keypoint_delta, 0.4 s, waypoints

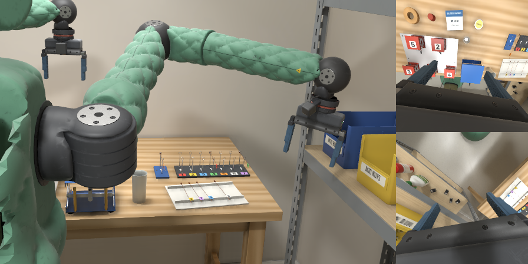R 305 412 1122, -13 99 1, -89 -12 43, 110. L -424 331 1541, 0 100 0, 100 0 4, 110. Camera 711, 2 31 95, 100 -5 0

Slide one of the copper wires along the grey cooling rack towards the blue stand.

R474532585441506472515485559 L500500500499500500499500500
